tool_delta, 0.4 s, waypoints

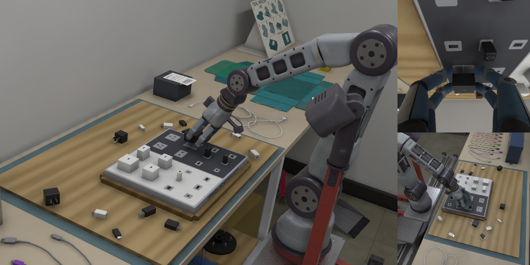R 82 708 1378, -41 88 24, -49 1 -87, 38, tips 18 -27 147, 18 27 147, -18 28 147, -18 -28 147. Base. Camera 789, 5 45 89, 99 -11 0

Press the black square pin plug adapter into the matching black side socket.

R500499497500534501499i500500500m500489497r500510497 B500500500
